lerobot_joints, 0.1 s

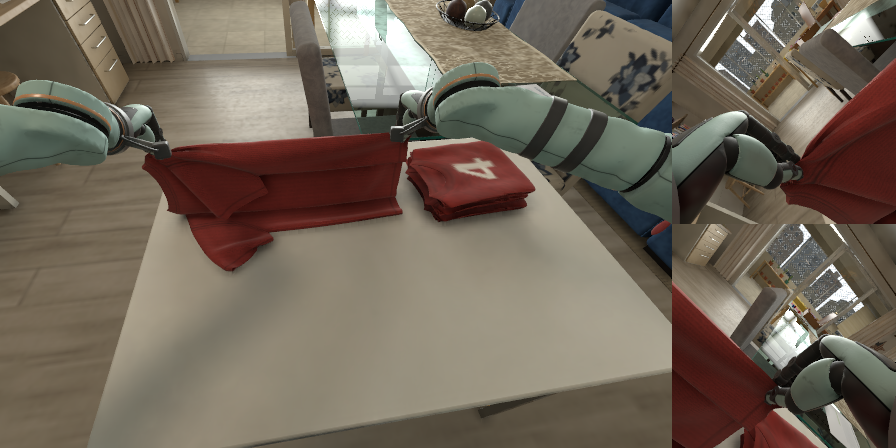R joints 79 64 -58 101 61 -74 84, 664 -211 179, 31 0 -95, 95 1 31, 0, tips 13 29 105, 18 41 105, 3 42 106. L joints 97 70 -83 104 60 -65 96, 656 219 178, 31 1 -95, -95 -2 -31, 0, tips 13 -29 105, 18 -42 105, 3 -42 106. Torso joints 175. Base. Head -8 38. Camera 190 -12 505, 63 -11 -77, -14 -99 3
{"right_j1.pos": 79.2, "right_j2.pos": 64.2, "right_j3.pos": -57.7, "right_j4.pos": 101.2, "right_j5.pos": 61.2, "right_j6.pos": -74.3, "right_j7.pos": 83.7, "right_grip.pos": 0, "right_thumb_x.pos": 12.6, "right_thumb_y.pos": 28.9, "right_thumb_z.pos": 105.0, "right_index_x.pos": 17.5, "right_index_y.pos": 41.0, "right_index_z.pos": 105.1, "right_middle_x.pos": 2.9, "right_middle_y.pos": 41.5, "right_middle_z.pos": 105.6, "left_j1.pos": 96.6, "left_j2.pos": 70.2, "left_j3.pos": -83.1, "left_j4.pos": 104.0, "left_j5.pos": 60.5, "left_j6.pos": -65.4, "left_j7.pos": 95.6, "left_grip.pos": 0, "left_thumb_x.pos": 12.7, "left_thumb_y.pos": -29.3, "left_thumb_z.pos": 105.2, "left_index_x.pos": 18.3, "left_index_y.pos": -41.6, "left_index_z.pos": 105.4, "left_middle_x.pos": 3.4, "left_middle_y.pos": -41.6, "left_middle_z.pos": 106.0, "t1.pos": 174.7, "forward.pos": 0.0, "left.pos": 0.0, "turn_left.pos": 0.0, "pan.pos": -8.0, "tilt.pos": 38.1}

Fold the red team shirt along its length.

{"right_j1.pos": 78.8, "right_j2.pos": 63.2, "right_j3.pos": -57.9, "right_j4.pos": 99.4, "right_j5.pos": 60.1, "right_j6.pos": -72.9, "right_j7.pos": 82.7, "right_grip.pos": 0, "right_thumb_x.pos": 19.4, "right_thumb_y.pos": 72.9, "right_thumb_z.pos": 76.5, "right_index_x.pos": 14.5, "right_index_y.pos": 13.8, "right_index_z.pos": 87.7, "right_middle_x.pos": 5.1, "right_middle_y.pos": 25.9, "right_middle_z.pos": 95.6, "left_j1.pos": 96.1, "left_j2.pos": 69.3, "left_j3.pos": -83.1, "left_j4.pos": 102.1, "left_j5.pos": 59.9, "left_j6.pos": -63.7, "left_j7.pos": 94.0, "left_grip.pos": 0, "left_thumb_x.pos": 19.5, "left_thumb_y.pos": -73.6, "left_thumb_z.pos": 77.1, "left_index_x.pos": 13.5, "left_index_y.pos": -13.1, "left_index_z.pos": 87.2, "left_middle_x.pos": 5.3, "left_middle_y.pos": -25.7, "left_middle_z.pos": 95.6, "t1.pos": 174.7, "forward.pos": 0.1, "left.pos": -0.1, "turn_left.pos": 0.0, "pan.pos": -8.0, "tilt.pos": 38.1}
